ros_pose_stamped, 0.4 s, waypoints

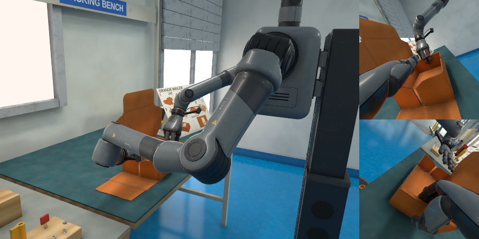R 488 -155 875, 1 -2 -100, 6 100 -2, 25, tips 17 32 122, 26 73 124, 6 74 124, -13 41 54. L 493 122 878, -8 -51 -85, -30 83 -47, 26, tips 57 -104 74, 33 -140 100, 6 -153 101, -22 -144 97. Base. Camera -15 931 1299, 39 -89 -24, -91 -41 4
right_pose: {position: {x: 0.4885, y: -0.1548, z: 0.8755}, orientation: {x: 0.030, y: 1.000, z: -0.008, w: 0.004}}
right_gripper: {position: 0.0250}
right_thumb: {thumb_x: 0.0171, thumb_y: 0.0321, thumb_z: 0.1224}
right_index: {index_x: 0.0259, index_y: 0.0732, index_z: 0.1242}
right_middle: {middle_x: 0.0056, middle_y: 0.0738, middle_z: 0.1239}
right_ring: {ring_x: -0.0134, ring_y: 0.0407, ring_z: 0.0543}
left_pose: {position: {x: 0.4929, y: 0.1217, z: 0.8777}, orientation: {x: 0.136, y: -0.953, z: 0.258, w: 0.080}}
left_gripper: {position: 0.0264}
left_thumb: {thumb_x: 0.0568, thumb_y: -0.1037, thumb_z: 0.0741}
left_index: {index_x: 0.0330, index_y: -0.1400, index_z: 0.1001}
left_middle: {middle_x: 0.0056, middle_y: -0.1531, middle_z: 0.1013}
left_ring: {ring_x: -0.0218, ring_y: -0.1440, ring_z: 0.0973}
base: {forward: 0.0000, left: 0.0000, turn_left: 0.000}

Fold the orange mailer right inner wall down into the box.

right_pose: {position: {x: 0.4893, y: -0.1473, z: 0.9187}, orientation: {x: 0.030, y: 0.999, z: -0.010, w: -0.006}}
right_gripper: {position: 0.0524}
right_thumb: {thumb_x: 0.0171, thumb_y: 0.0131, thumb_z: 0.1234}
right_index: {index_x: 0.0269, index_y: 0.0821, index_z: 0.1247}
right_middle: {middle_x: 0.0056, middle_y: 0.0811, middle_z: 0.1244}
right_ring: {ring_x: -0.0133, ring_y: 0.0407, ring_z: 0.0679}
left_pose: {position: {x: 0.5048, y: 0.1926, z: 0.8960}, orientation: {x: 0.062, y: -0.983, z: 0.167, w: 0.039}}
left_gripper: {position: 0.0255}
left_thumb: {thumb_x: 0.0568, thumb_y: -0.1036, thumb_z: 0.0744}
left_index: {index_x: 0.0330, index_y: -0.1390, index_z: 0.1001}
left_middle: {middle_x: 0.0056, middle_y: -0.1524, middle_z: 0.1022}
left_ring: {ring_x: -0.0218, ring_y: -0.1445, ring_z: 0.0968}
base: {forward: -0.0001, left: 0.0000, turn_left: -0.001}
